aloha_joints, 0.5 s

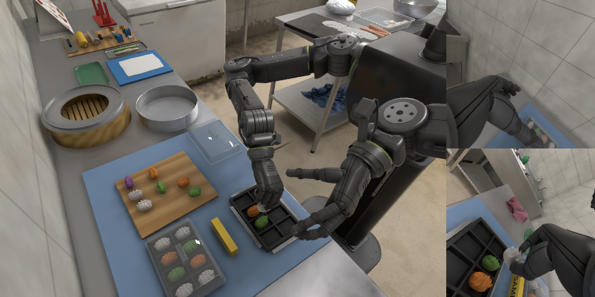R joints 65 47 -70 117 74 -50 -23, 483 -49 106, 32 11 -94, 11 98 15, 6, tips 12 25 104, 13 51 104, 6 36 58, -8 35 51, -18 34 46. L joints 135 32 -120 125 -128 69 3, 545 59 315, 65 -59 -48, -61 -78 14, 81, tips 13 10 103, 18 -89 104, 3 -90 105, -11 -90 102, -24 -88 86. Torso joints 707. Camera 772 182 671, -40 -57 -72, -82 57 0
[2.348, 0.562, -2.099, 2.181, -2.227, 1.202, 0.051, 1.00, 0.013, 0.010, 0.103, 0.018, -0.089, 0.104, 0.003, -0.090, 0.105, -0.011, -0.090, 0.102, -0.024, -0.088, 0.086, 1.131, 0.825, -1.224, 2.043, 1.293, -0.865, -0.394, 0.08, 0.012, 0.025, 0.104, 0.013, 0.051, 0.104, 0.006, 0.036, 0.058, -0.008, 0.035, 0.051, -0.018, 0.034, 0.046, 0.707]

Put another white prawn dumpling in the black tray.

[2.347, 0.562, -2.100, 2.182, -2.228, 1.202, 0.051, 1.00, 0.013, 0.010, 0.103, 0.018, -0.089, 0.104, 0.003, -0.090, 0.105, -0.011, -0.090, 0.102, -0.024, -0.088, 0.086, 1.122, 0.724, -1.288, 2.017, 1.501, -0.868, -0.723, 0.00, 0.013, 0.027, 0.104, 0.013, 0.048, 0.104, 0.006, 0.036, 0.058, -0.008, 0.035, 0.051, -0.018, 0.034, 0.046, 0.707]
